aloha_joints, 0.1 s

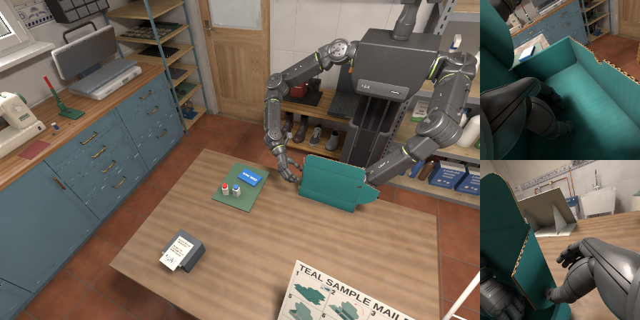R joints 34 56 -58 87 131 -26 -11, 523 -186 994, -9 83 -54, 99 11 0, 45, tips 11 12 104, 18 69 105, 3 69 105, -11 70 102, -23 72 92. L joints 81 3 -146 69 14 23 86, 437 -41 868, -25 -6 -97, -17 99 -2, 23, tips 13 -22 105, 18 -57 105, 3 -57 105, -11 -57 102, -23 -59 91. Torso joints 877. Base. Camera 1219 45 1832, -55 -43 -71, -53 84 -9
[1.418, 0.049, -2.540, 1.197, 0.249, 0.397, 1.496, 0.28, 0.013, -0.022, 0.105, 0.018, -0.057, 0.105, 0.003, -0.057, 0.105, -0.011, -0.057, 0.102, -0.023, -0.059, 0.091, 0.586, 0.972, -1.011, 1.517, 2.279, -0.461, -0.193, 0.56, 0.011, 0.012, 0.104, 0.018, 0.069, 0.105, 0.003, 0.069, 0.105, -0.011, 0.070, 0.102, -0.023, 0.072, 0.092, 0.877, 0.000, 0.000, 0.000]

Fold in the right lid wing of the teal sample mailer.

[1.400, 0.036, -2.556, 1.166, 0.251, 0.418, 1.511, 0.31, 0.013, -0.022, 0.105, 0.018, -0.056, 0.105, 0.003, -0.061, 0.107, -0.012, -0.061, 0.104, -0.023, -0.059, 0.091, 0.580, 0.976, -1.020, 1.540, 2.276, -0.433, -0.168, 0.65, 0.013, 0.005, 0.105, 0.017, 0.070, 0.105, 0.003, 0.070, 0.105, -0.011, 0.070, 0.102, -0.023, 0.071, 0.092, 0.877, 0.000, 0.000, 0.000]
